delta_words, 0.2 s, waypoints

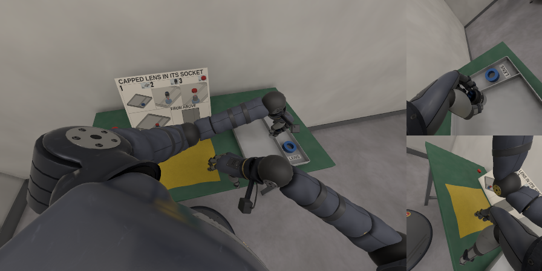R 74 513 164, 1 100 0, -81 0 58, 96, tips 15 -12 123, 21 106 124, 4 106 125, -13 107 122, -28 104 102. L 328 514 368, -1 100 0, -93 -1 -37, 32, tips 15 -22 124, 21 -68 126, 4 -69 125, -12 -62 122, -28 -64 110. Base. Head 36 56. Camera 637, 0 83 56, 100 0 0

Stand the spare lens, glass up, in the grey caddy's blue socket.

R near 1 tipaway 0 L right 53 down 3 near 11 cw 1 close 15t501480495i499512497m501508497 B500500500
